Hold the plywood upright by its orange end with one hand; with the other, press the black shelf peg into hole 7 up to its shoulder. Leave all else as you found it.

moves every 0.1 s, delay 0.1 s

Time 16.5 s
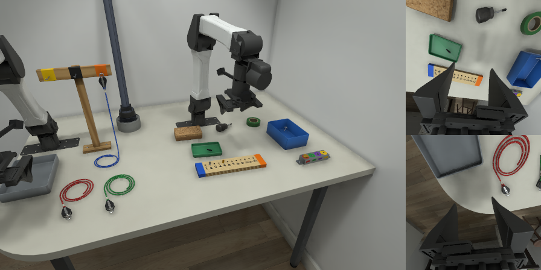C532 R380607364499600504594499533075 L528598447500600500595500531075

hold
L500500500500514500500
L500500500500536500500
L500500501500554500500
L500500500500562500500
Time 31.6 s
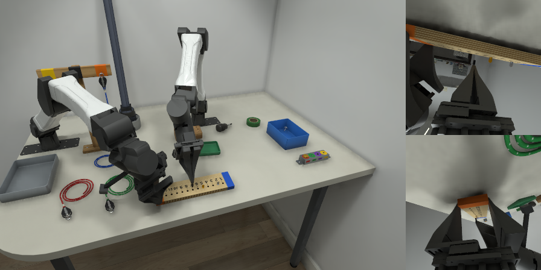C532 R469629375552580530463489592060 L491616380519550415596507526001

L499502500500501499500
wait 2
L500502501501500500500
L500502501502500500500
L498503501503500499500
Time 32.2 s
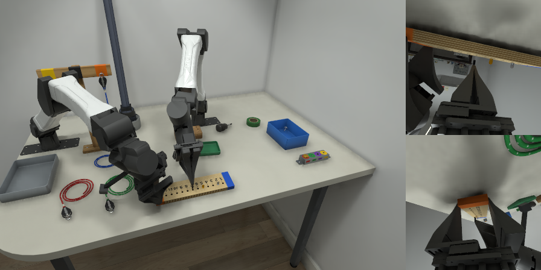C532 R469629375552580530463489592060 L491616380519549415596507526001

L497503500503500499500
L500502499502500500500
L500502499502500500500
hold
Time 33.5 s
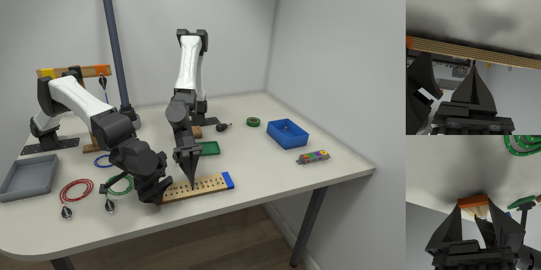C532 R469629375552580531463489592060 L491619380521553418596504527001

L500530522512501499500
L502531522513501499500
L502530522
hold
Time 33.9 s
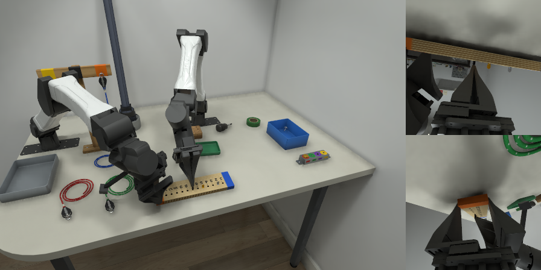C532 R469629375552579531463489592060 L491620380520554418596505527001

hold
L501546535520501498500
L502562548526502497500
L505575562533502497500
L508588576540502496500
L507598592547503495500
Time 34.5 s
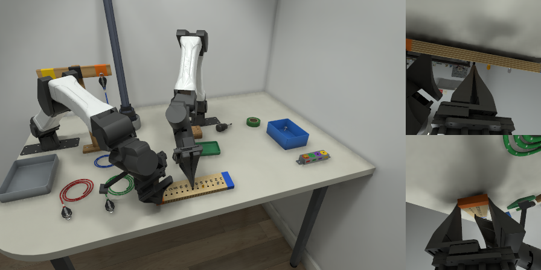C532 R469629375552579531463489592060 L490621381520554418596505527001

L508608608553504495500
L512614623559503494500
L512621637565504493500
L515626649571504493500
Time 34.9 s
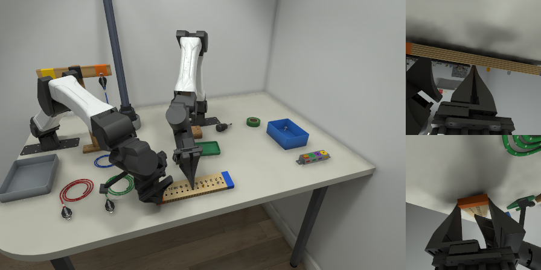C532 R469629375552579531463488592060 L489624383518556419597505526001

L517627658574504492500
L516626660575504492500
L519624658574504492500
L516616644568504493500
L514607627561503493500
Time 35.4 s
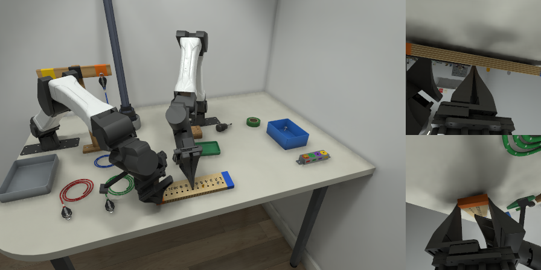C532 R469629375552579531463488592060 L489625383518555419597505526001

L512598609555503494500
L512587592548502495500
L509578576541502495500
L508568560535502496500
L506556548528501497500
L504542534521501498500
L502527521514501499500
L500513509508500499500
L499501500503500500500
L501492494499499501500
L499490492497500501500
hold
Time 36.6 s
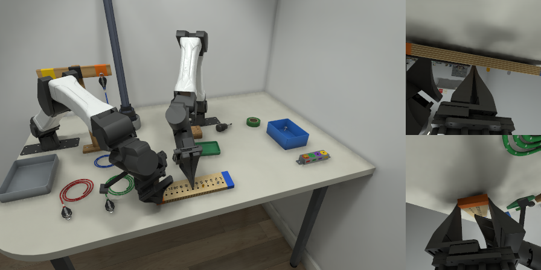C532 R469629375552579531463488592060 L491621381522552417596505528001

hold
L498495496498500500500
L498498499499500500525
L500498500
L500499500
hold
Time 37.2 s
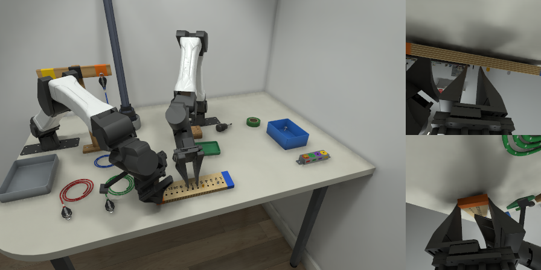C532 R469629375552579531463488592060 L491620381521552417596505528026

R499504502502500501500 L500498501501500500500
R503505497497500499500 L503493500503501500500
R507506491492500498500 L504487500506503500500
R509507486489501497500 L506483499511505501500
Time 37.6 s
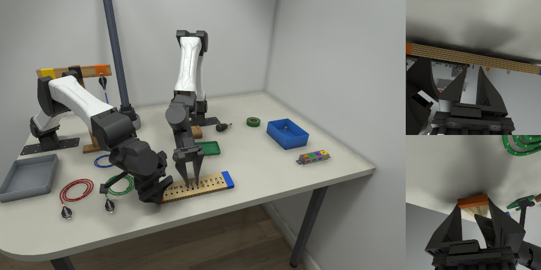C532 R470629375552579531462489592060 L491620381521553418596504528026

R509507487490501497516 L508484499516506502500
R505506492494500498500 L509487501518507502500
R501504496497500500500 L509492502519508501540
R495496498 L508497503521508501540
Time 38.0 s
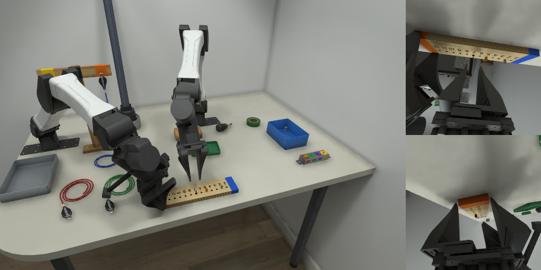C532 R473631371556580521463502593075 L494615381514567427598502521026

R489488494498500503500 L508500502522508501537
R485481487497501502500 L506502500521508501500
R484477474496504499500 L504504499521508501500
R485482458495508495500 L501507498521508501500
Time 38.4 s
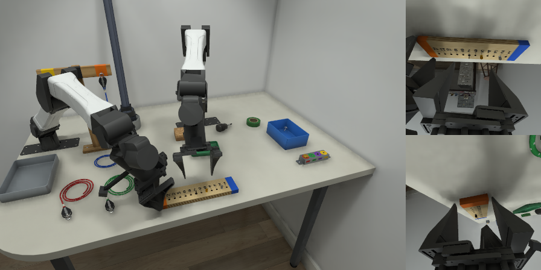C532 R470629369553582519463502593075 L496614381506584446599499510075

R488488448494510492500 L498509497521508501500
R489491445493511490500 L495511495520507502500
R490491446493511490500 L495511494518509500500
R490494455494509492500 L497510498512526495500
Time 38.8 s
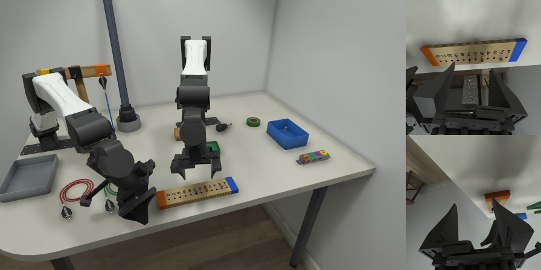C532 R464625352561579507475511596075 L495617379501595468600499499075

R491496465496507494500 L498506502507545490500
R494499479498504496500 L498501502503558487500
R497501491 L498498497499561487500
L499499500499562487500
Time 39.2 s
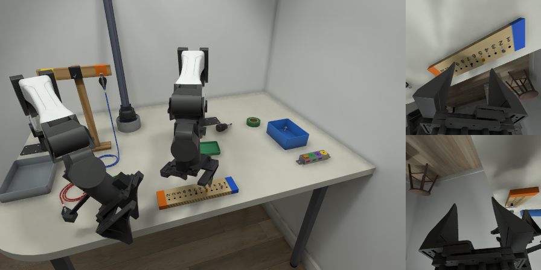C532 R461622339568574496485519597075 L495619379499598479588490453075

L500498502500558487500
R500504500 L500497500499539491500
L500498499499518496500
hold
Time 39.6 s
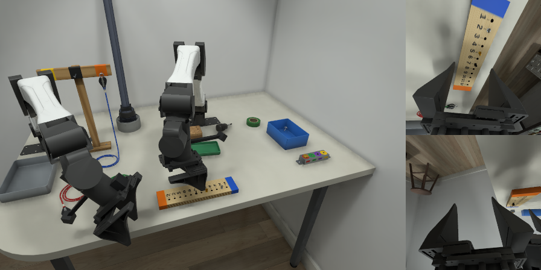C532 R460622338568573495486519597075 L494620379499598480533481408075

hold
L500502499502501501500
L502508499505501502500
L502518499507502503500
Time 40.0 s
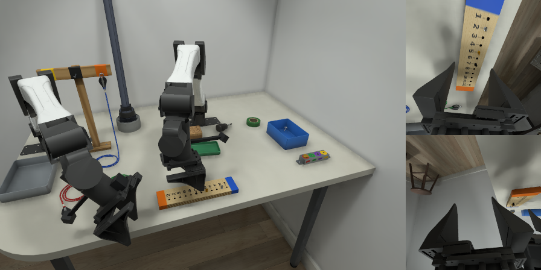C532 R461622338568573495486519597075 L495620379499598480530482406075

L503526500507501502500
L503527501
L501521500503500501500
L500512500
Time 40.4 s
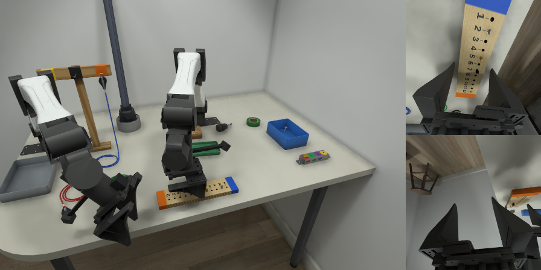C532 R461622338568573495486519597075 L495628379496599488529489405075

hold
L501505501
L501504501501500500473
hold
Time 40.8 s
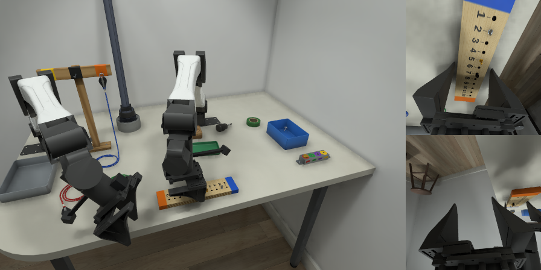C532 R461622338568573495486519597075 L495630379496599488529490405075

hold
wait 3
L500497501500499500500
L500490501501497501500
L503487502501491501500
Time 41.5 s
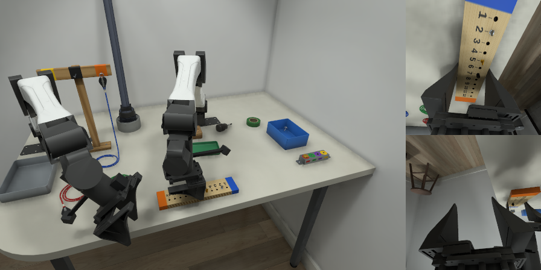C532 R461622338568573495486519597075 L495630379496599489530491405059

L503484501500487501500
L506485503499483502500
L509487506499481502500
L514489512500480502500
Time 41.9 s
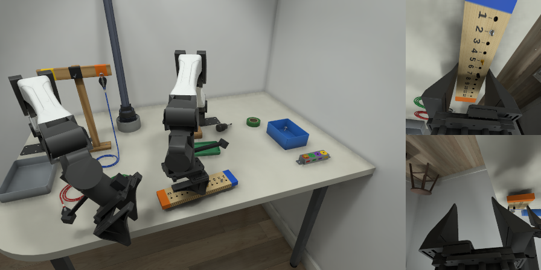C532 R461622338568573495486519597075 L496626381495599490545493411059

L517488516500480502500
L523488523499481501500
L528489529499481501500
L532491535499481502500
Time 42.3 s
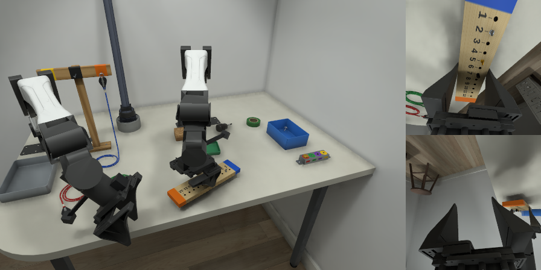C532 R461622338568573495486519597075 L503624387495599490566495425059

L532492536500479502500
L522494525500466503500
L510495511501451505500
L503496501501441506500
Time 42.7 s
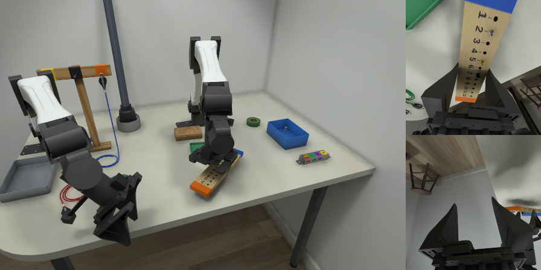C532 R461622338568573495486519597075 L514623399496599490588499453059

L500496498501438506500
L500497498502438506500
L500498499502437507500
L501498498502437507500
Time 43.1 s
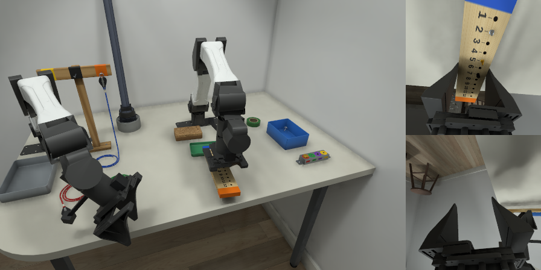C532 R461622338568573495486519597075 L514623398496599489591508540059

L500498500503437508500
L500497501502438508500
L502495502501440507500
L512494512500454504500
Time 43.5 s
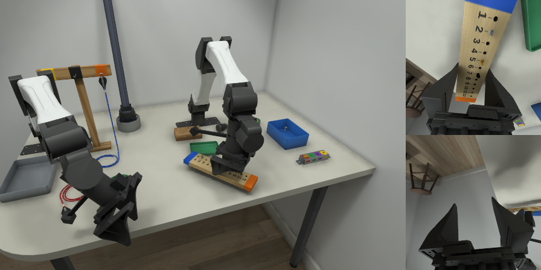C532 R461622338568573495486519597075 L514624399496599490542511590059

L523494523499469501500
L527496527499478500500
L523499524498481500500
L517502517498481500500
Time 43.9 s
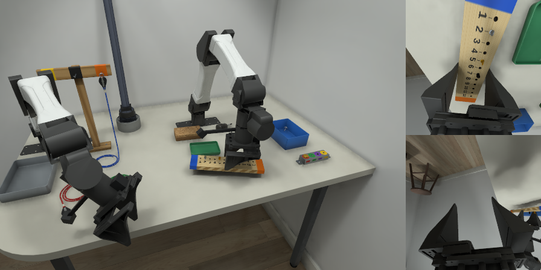C532 R461622338568573495486519597075 L522623407498599490502510599059

L512505512499482499500
L507509505499485499500
L504511501498488499500
L502511499
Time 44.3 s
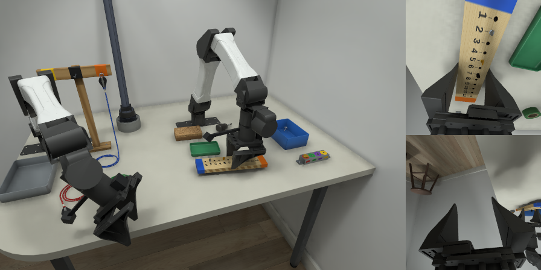C532 R461622338568573495486519597075 L526627411501600490482510598059

L501509499
L501505498
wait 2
L501504499498499499515
hold
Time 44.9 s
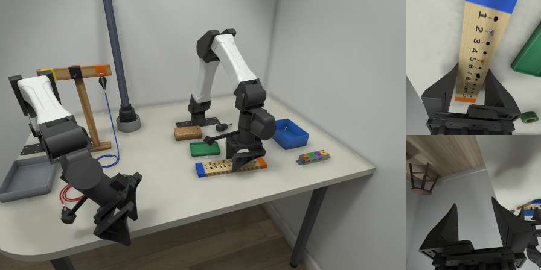C532 R461622338568573495486519597075 L526630411501599490479510597059

L502505499499498500500
L502502497
L502496497
L502486497
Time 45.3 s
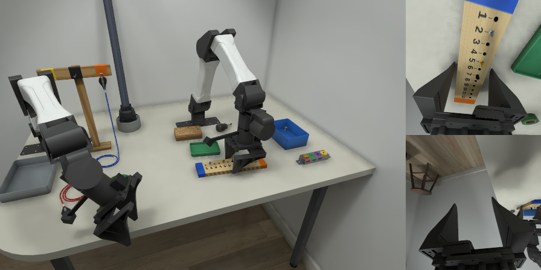C532 R461622338568573495486519597075 L526630412501599489478511597074

L501474499
L502461502
L499456508
L496458516
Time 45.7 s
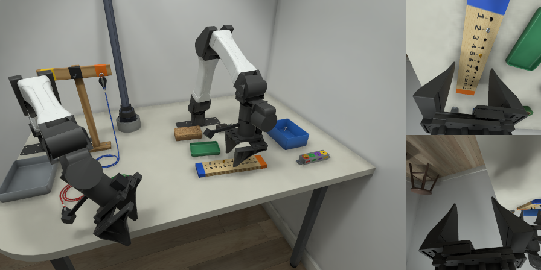C532 R461622338568573495486519597075 L526621412502599489477511597074

L493465521
L492473521
L493482515
L496490508
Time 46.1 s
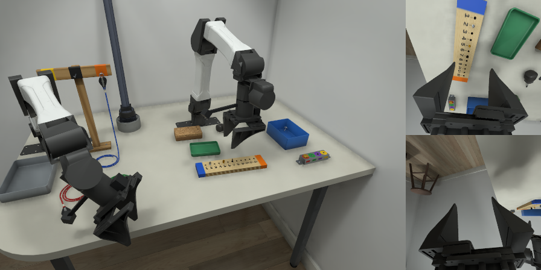C532 R461622338568573495486519597075 L524608420502599489477512597074

hold
hold
hold
hold
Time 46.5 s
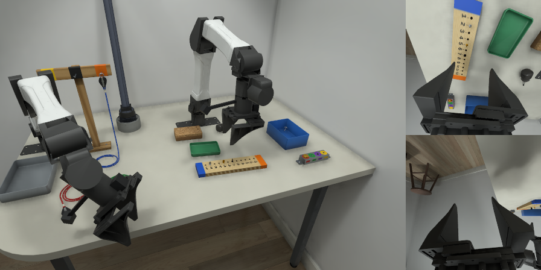C532 R461622338568573495486519597075 L523607420502599489477512597074

hold
hold
hold
hold
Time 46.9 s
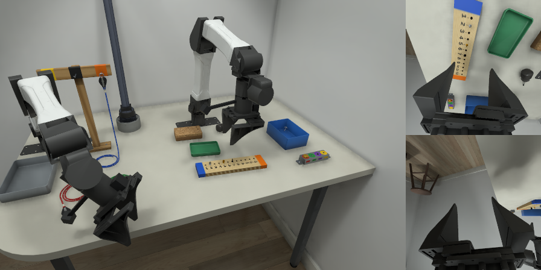C532 R461622338568573495486519597075 L523607420502599489477512597074

hold
hold
hold
hold
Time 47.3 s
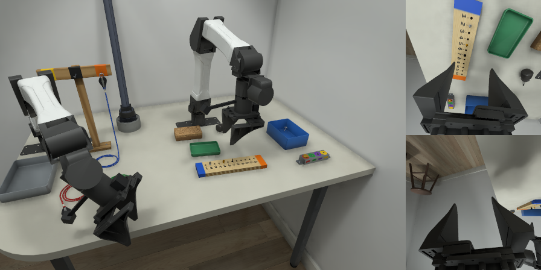C532 R461622338568573495486519597075 L523607420502599489477512597074

done
